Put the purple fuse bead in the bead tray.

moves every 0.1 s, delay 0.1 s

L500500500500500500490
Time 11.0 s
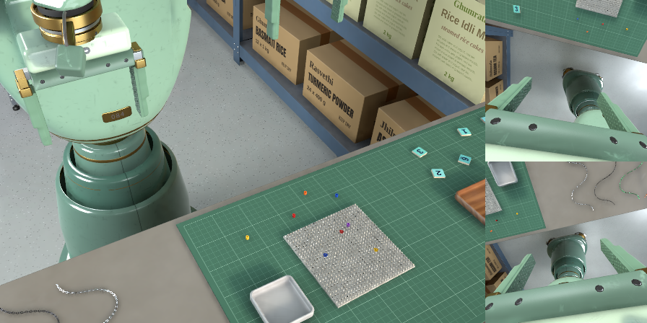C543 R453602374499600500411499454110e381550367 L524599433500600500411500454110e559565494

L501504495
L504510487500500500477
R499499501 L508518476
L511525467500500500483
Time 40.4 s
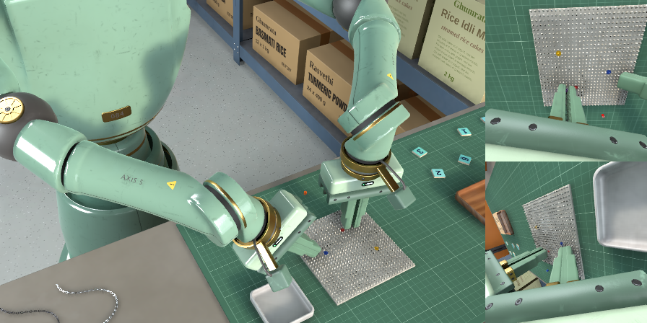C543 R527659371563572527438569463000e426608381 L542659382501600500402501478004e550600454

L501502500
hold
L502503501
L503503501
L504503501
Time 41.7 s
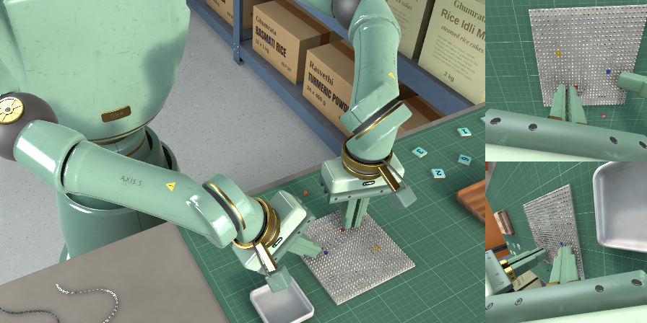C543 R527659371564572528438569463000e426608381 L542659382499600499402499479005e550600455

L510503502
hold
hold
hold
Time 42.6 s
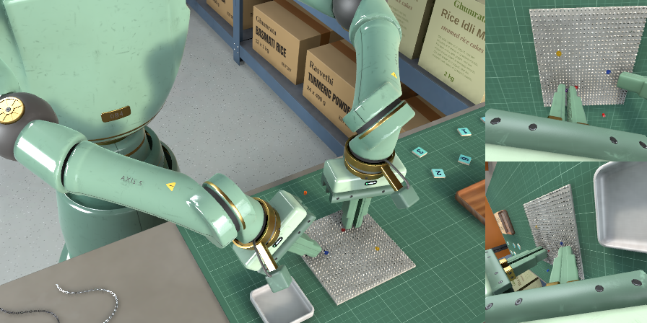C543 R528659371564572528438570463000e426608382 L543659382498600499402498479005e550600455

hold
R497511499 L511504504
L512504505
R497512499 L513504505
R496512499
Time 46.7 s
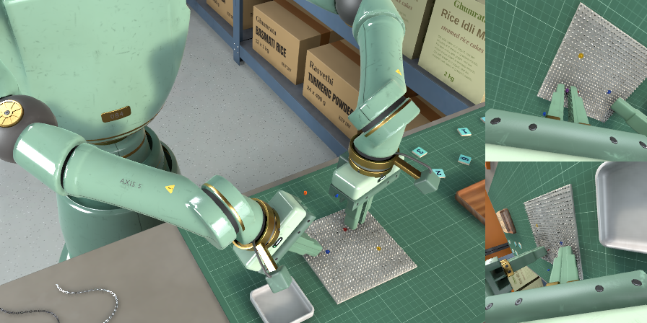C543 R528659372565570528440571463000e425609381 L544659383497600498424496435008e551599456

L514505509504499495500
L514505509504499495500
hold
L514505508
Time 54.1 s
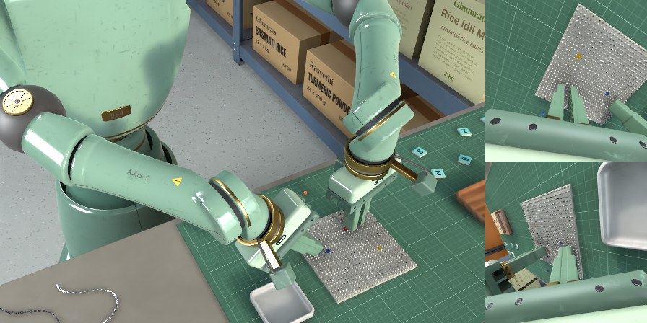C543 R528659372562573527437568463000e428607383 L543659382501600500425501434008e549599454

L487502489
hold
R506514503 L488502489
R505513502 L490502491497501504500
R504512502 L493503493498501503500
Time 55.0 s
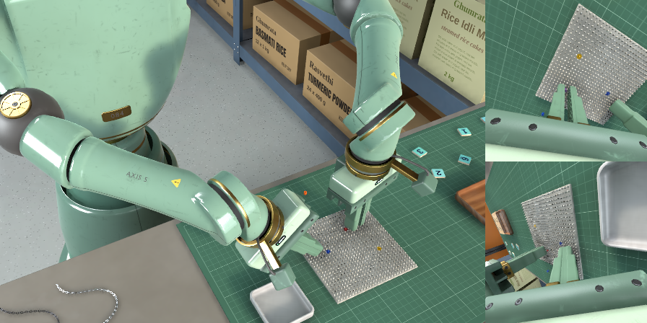C543 R528659372563573528437568463000e427607383 L544659382501600500424500435006e550598454

R498510498
L501503499500500500500
hold
hold
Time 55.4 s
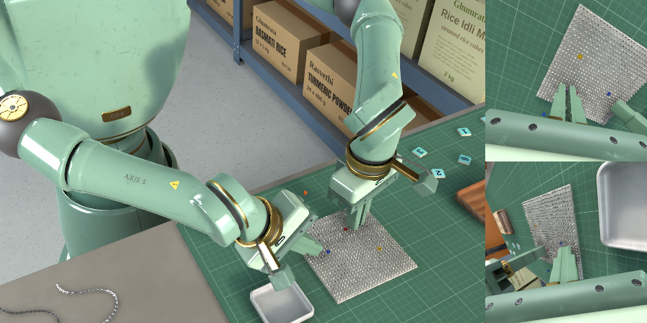C543 R528659372563572528438569463000e427608382 L544659382501600500424501435005e550598454

L500503500500500500504
hold
R498510499
hold
hold
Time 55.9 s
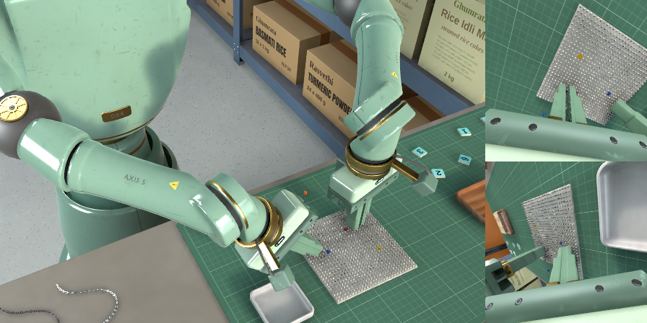C543 R528659372564572528438569463000e427608382 L544659382501600500424500435004e550598454

L500502500
L500501500
L500499500
L500498500
L501496499
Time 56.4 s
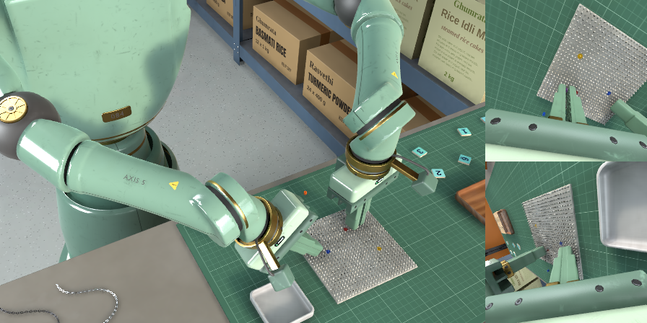C543 R528659372564572528438569463000e426608382 L544659383501600500424501435004e550598454

L501495499
hold
L500500500500500500490
L500501500
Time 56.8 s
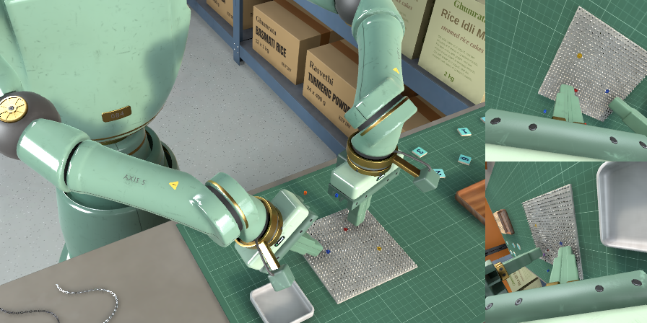C543 R528659372564572528438569463000e426608382 L544657383501600500424501435000e550597454

hold
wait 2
R500500499500500500500
hold
hold
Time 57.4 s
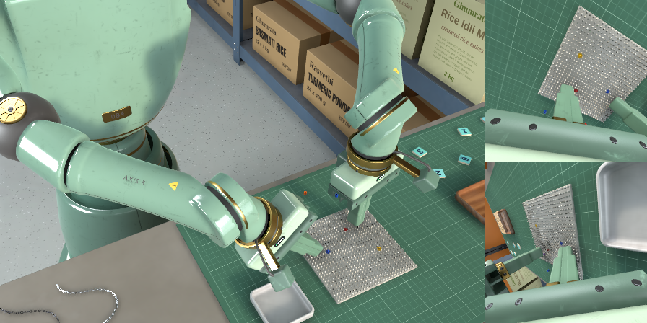C543 R528659371564572528438570463000e426608382 L544658383501600500424500435000e550597455

R500501501
hold
R499499501500500501500 L500500500500501500500
R497491501499500502500 L500500500500506500500
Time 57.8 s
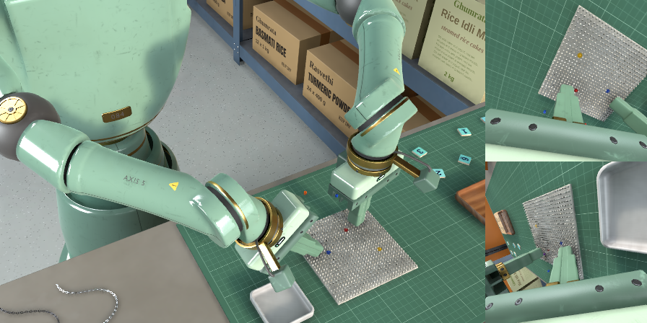C543 R528659371564572528438569463000e426608382 L544658382501600500424501435000e550597455

R493482500498500504500 L499499501500511500514
R485472500497500507500 L499498501500516500507
R476467500497500509500 L499498501500518500496
R466466500496500510500 L499499501500520500500
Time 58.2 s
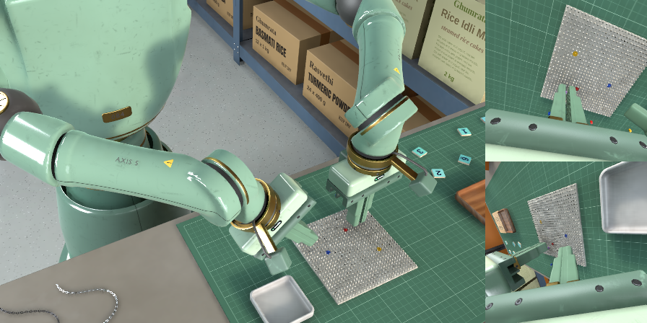C543 R524651371558577525433563461000e423603377 L544657383501600500414501450007e550598455

R458467500496500511500 L498499502500520500504
R453468500496500512500 L498499503500520500500
R452472501497500512500 L499499503500519501504
R450475501496500512500 L499500502500519501500
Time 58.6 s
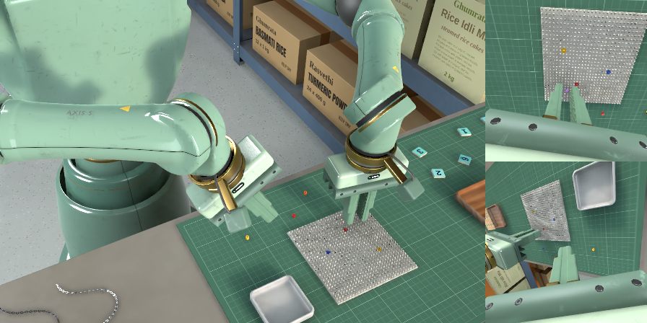C543 R507638371546587519424550458000e410590367 L544657383501600500403501476018e551599456

R449476501496500512500 L499500502500520500500
R448477500496500512500 L498499502500520500500
R447477500497500512500 L498500502500520500500
R447479500497499513500 L499500502500519500500
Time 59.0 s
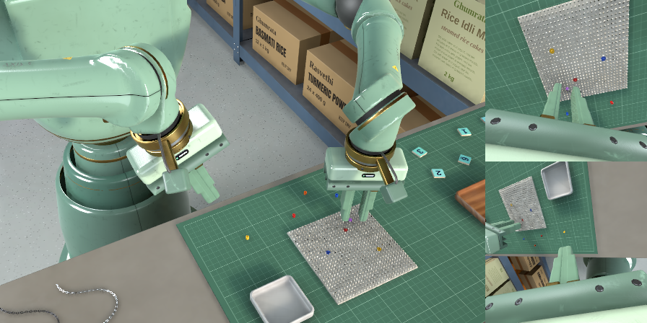C543 R486628370532594513417535456000e397578362 L543656384500600500400500505018e551600456

R449480501496499512500 L499500502500519500500
R457483501497500510500 L499500502500517500500
R467487501498500508500 L499501502500513500500
R483494500 L500501501500507500500
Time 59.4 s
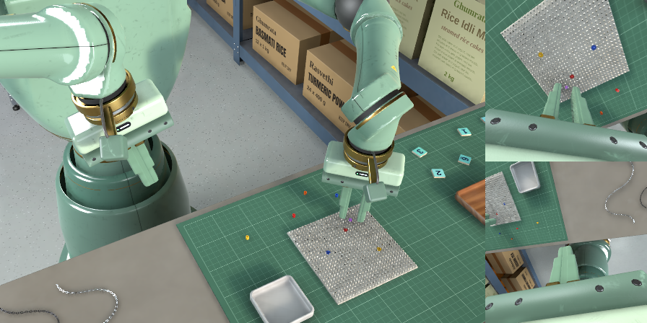C543 R467621370518598508413520455000e385567362 L543657385500600500405500531018e551601457

R494498501
R499500501500500501500
hold
hold
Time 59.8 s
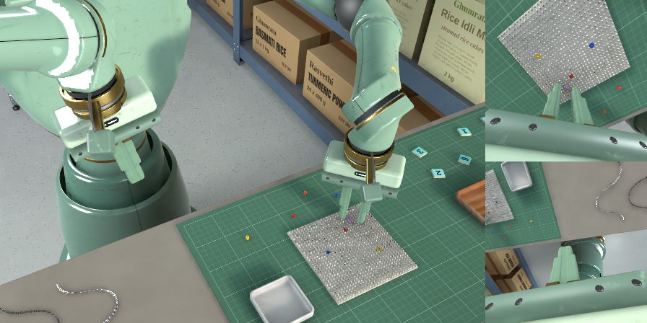C543 R464620370515599508413517455000e382565362 L543657385500600500406500534018e551602457

hold
L499498501
L498498501
hold
hold
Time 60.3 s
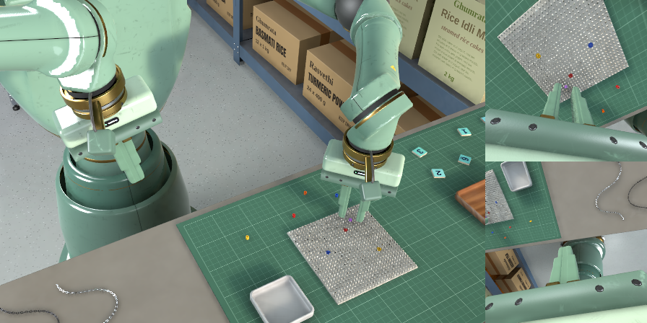C543 R464620370515599508413517454000e383565362 L542657385500600500406500534018e551601457

hold
L500501501
L500503501501500500500
L500504501
L500504500
L500504500
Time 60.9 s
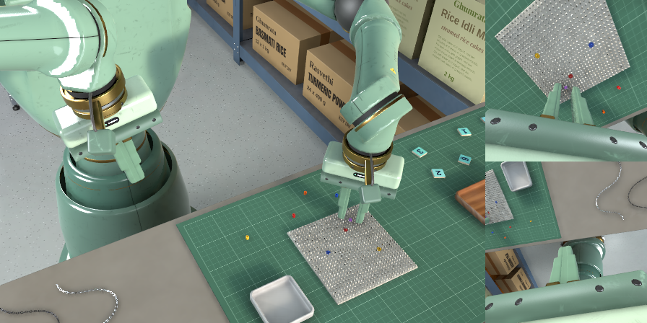C543 R464620370515599508413517454000e383565362 L542658385500600501406500534018e551602457

L500503500
L499503500
L499503500
L500499500
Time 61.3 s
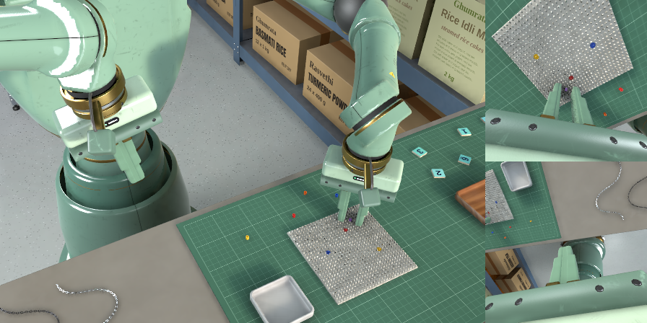C543 R464620370515599508413517454000e383565362 L543659385500600501406500534017e550603457

hold
hold
L499500501
hold
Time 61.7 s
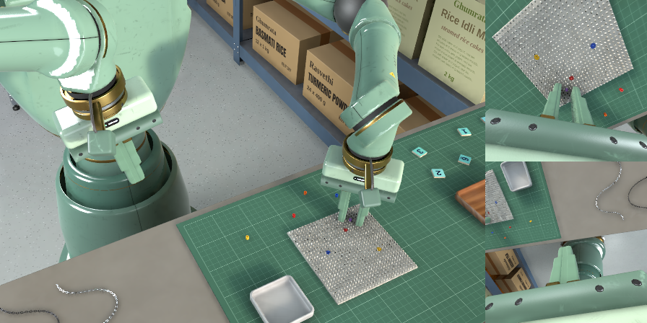C543 R464620370515599508413517455000e383565362 L543659385500600501406500534018e550603457

hold
hold
L500500501500500500489
hold
hold
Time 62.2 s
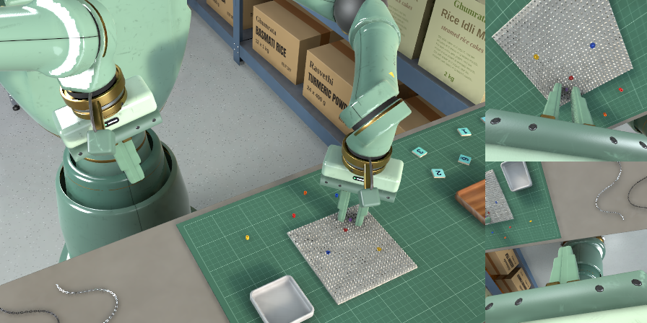C543 R464620370515599508413517454000e383565362 L543659385500600500406500534005e550603457

L499500500500500500497
hold
hold
L499500500500500500509
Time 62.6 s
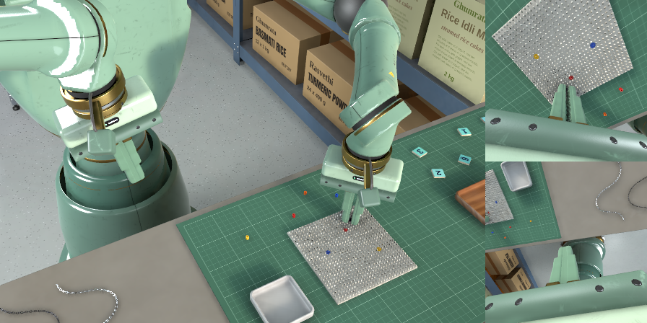C543 R464620370515599508413517454000e383565362 L543659385500600501406500534004e550603457

L499499500
L500497500
L500495501
L500493501
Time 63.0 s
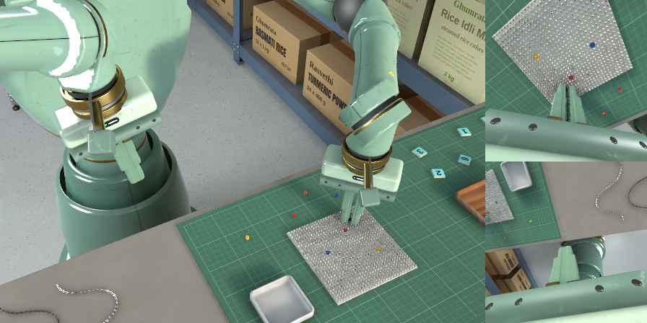C543 R464620370515599508413517454000e383565362 L542659385500600501406500534004e550602457

hold
hold
hold
L498493498
L494486494499500500500
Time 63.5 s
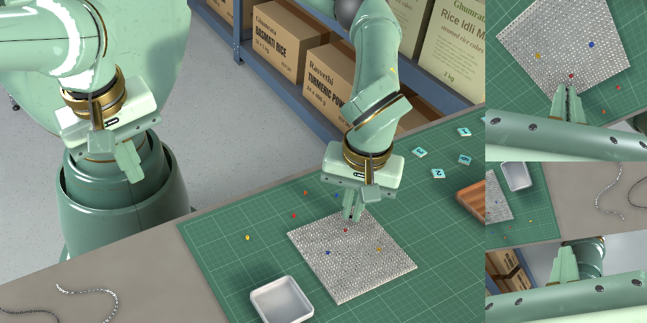C543 R464620370515599508413517455000e383565362 L542657385500600501406500534005e551602457

L488483486
L481485478499500499500
L474488469498500499500
L469490462
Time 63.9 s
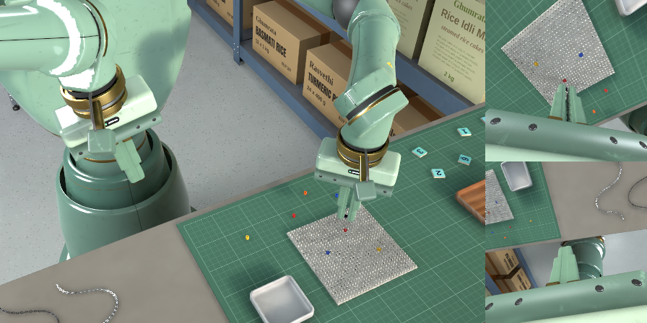C543 R464620370515599508413517454000e383565362 L538652379500600500406500534005e548599452

L467494460497500500500
L466497459
L466502459497500499500
L468505460497500499500
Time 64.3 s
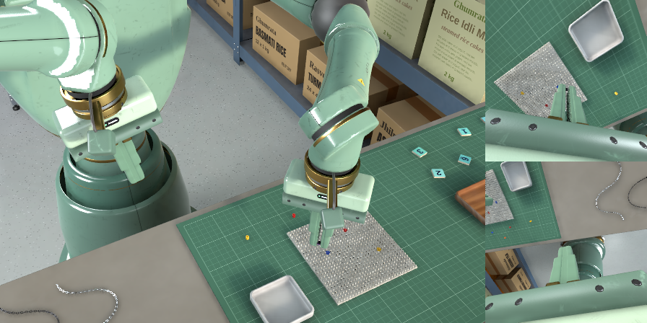C543 R464620370515599508413517454000e383565362 L525649363500600497406501534005e536597437

L472508466497500499500
L478510473497500499500
L486512482
L492511490
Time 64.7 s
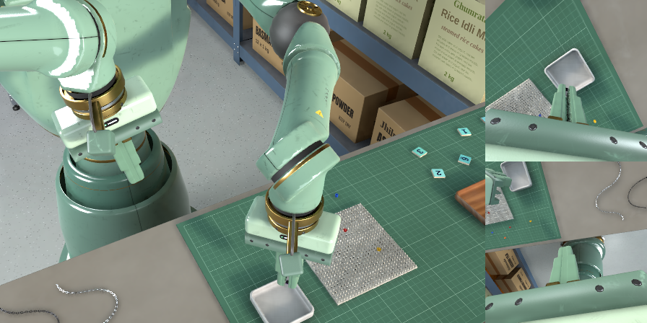C543 R464620370515599508413517454000e383565362 L513652349501600495406503534005e519597424

L497507496
L499503499499500500500
hold
hold
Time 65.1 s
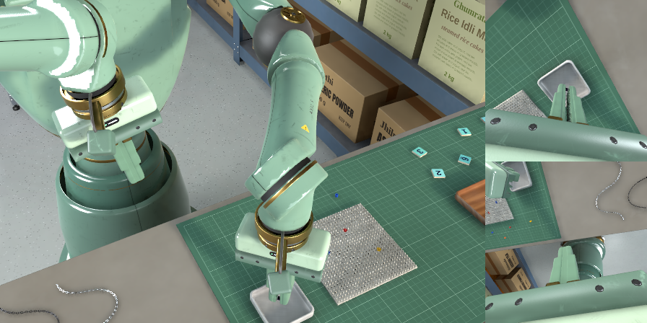C543 R464620370515599508413517454000e383565362 L511656346501600493406504534005e514598422

hold
L500501501
L501503501
L501504501
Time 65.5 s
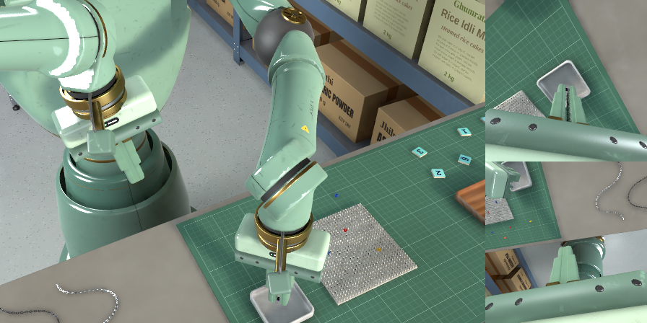C543 R464620370515599508413517454000e383565362 L511656346501600493406504534005e515598423

L500504501
L500504500
L500504500
L499504500
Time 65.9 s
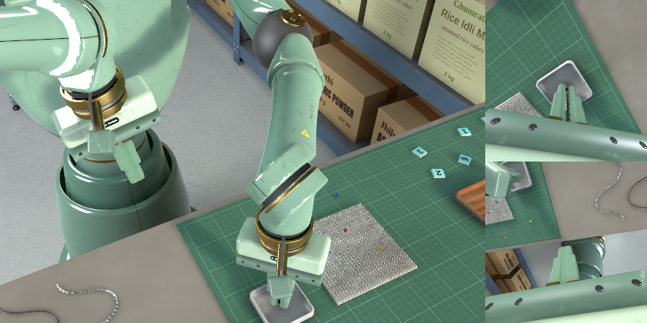C543 R464620370515599508413517454000e383565362 L511658346501600493406504534005e514599423

L500504501
L500504501
L500505501
L500499500
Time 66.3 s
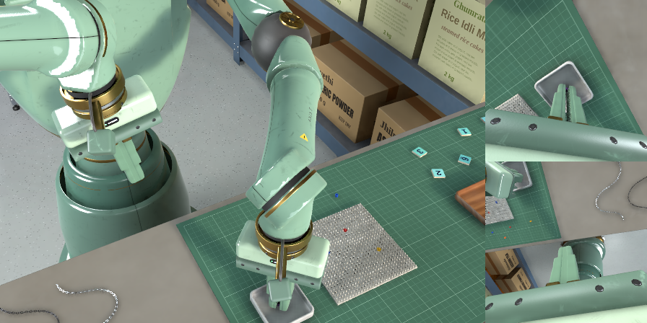C543 R464620370515599508413517454000e383565362 L511660346501600493406504534004e514600423

hold
hold
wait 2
L500500501
hold
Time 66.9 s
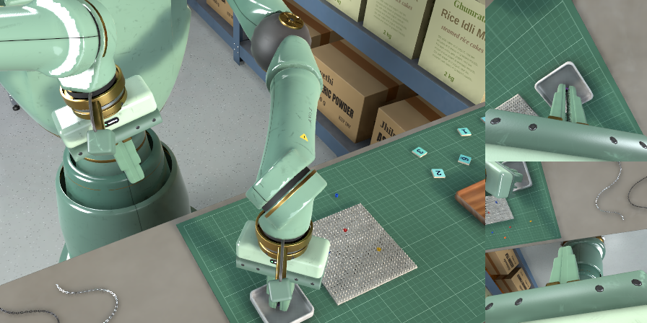C543 R464620370515599508413517454000e383565362 L511660346501600493406504534005e514600422

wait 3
L500500501500500500515
L500500501500500500509
L499500501
hold
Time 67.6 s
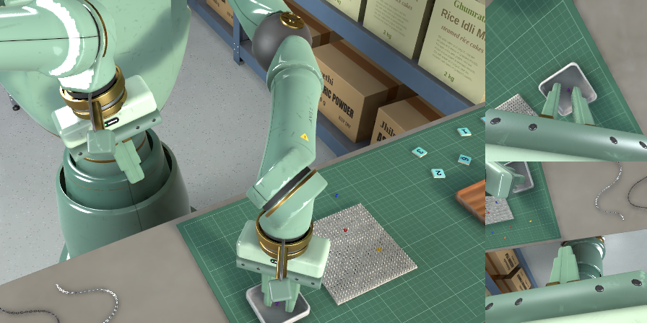C543 R464620370515599508413517454000e383565362 L511660346501600493406503534014e514600423

L499497500
L499490501
L499480502500500500514
L498470504
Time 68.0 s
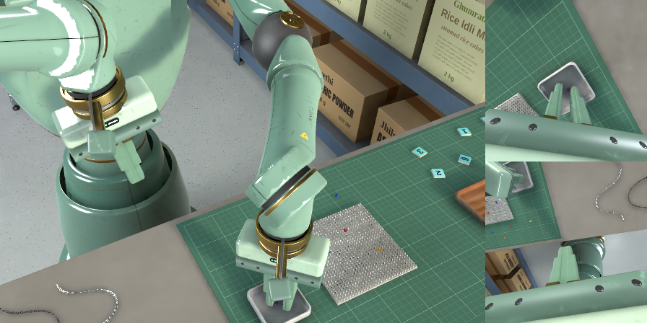C543 R464620370515599508413517454000e383565362 L511658346501600493406503534014e514600423

L496463506500500500540
L494459511500500500540
L493460513500500500540
L494468513500500500540
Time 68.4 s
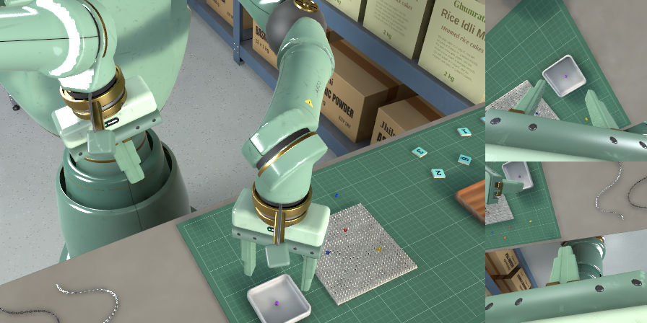C543 R464620370515599508413517454000e383565362 L510644349501600493406504534068e520594425

L495479510501500500514
L497490506
hold
L499499501
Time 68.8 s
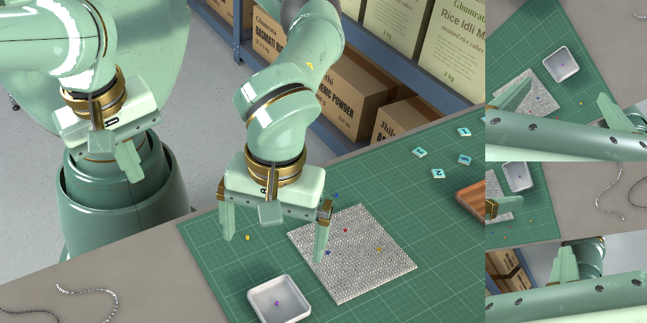C543 R464620370515599508413517454000e383565362 L508635353502600493406504534110e524590427

hold
hold
hold
hold
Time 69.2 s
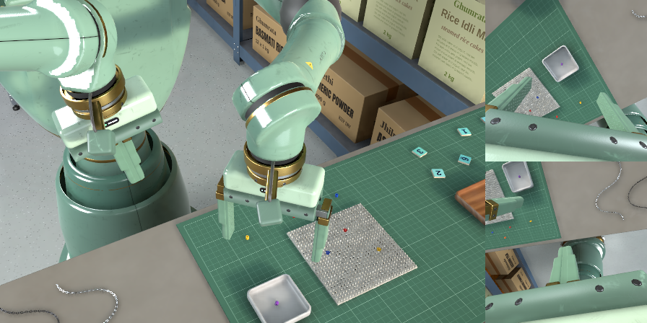C543 R464620370515599508413517454000e383565362 L508635353502600493406504534110e524590427

hold
hold
hold
hold
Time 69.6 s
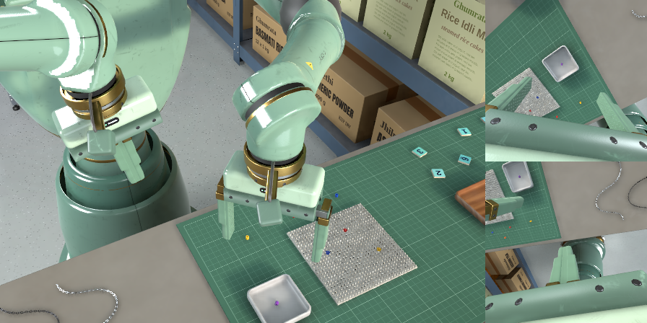C543 R464620370515599508413517454000e383565362 L508635353501600493406504534110e524590427

done
